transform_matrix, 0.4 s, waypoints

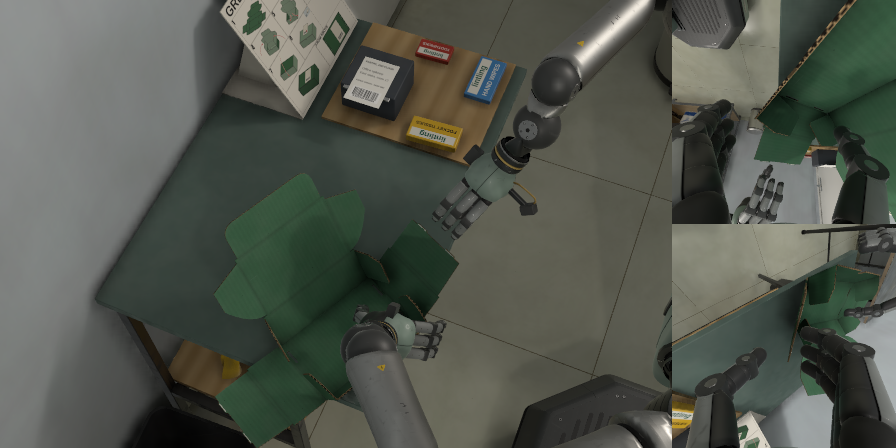R 495 -101 942, 39 44 -81, 16 84 53, 39, tips 0 -29 145, 23 27 146, 0 27 146, -23 27 146. L 517 107 895, -1 -58 -81, 100 0 0, 117, tips 0 69 145, 23 -67 147, 0 -66 147, -23 -67 147. Base. Camera 284 731 2371, 24 -45 -86, -92 -40 -5
right matrix: -0.907 0.156 0.391 0.495 0.332 0.836 0.437 -0.101 -0.258 0.526 -0.810 0.942; gripper: 0.039; thumb: 0.000 -0.029 0.145; index: 0.023 0.027 0.146; middle: 0.000 0.027 0.146; ring: -0.023 0.027 0.146
left matrix: 0.001 1.000 -0.005 0.517 0.813 -0.004 -0.582 0.107 -0.582 -0.004 -0.813 0.895; gripper: 0.117; thumb: 0.000 0.069 0.145; index: 0.023 -0.067 0.147; middle: 0.000 -0.066 0.147; ring: -0.023 -0.067 0.147
base: 0.000 0.000 0.000

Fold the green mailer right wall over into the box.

right matrix: -0.814 0.304 0.494 0.503 0.546 0.691 0.474 -0.082 -0.198 0.656 -0.729 0.932; gripper: 0.032; thumb: 0.000 -0.026 0.144; index: 0.023 0.024 0.146; middle: 0.000 0.024 0.147; ring: -0.023 0.024 0.146
left matrix: 0.000 1.000 -0.010 0.517 0.814 -0.006 -0.581 0.106 -0.581 -0.008 -0.814 0.933; gripper: 0.118; middle: 0.000 -0.067 0.146
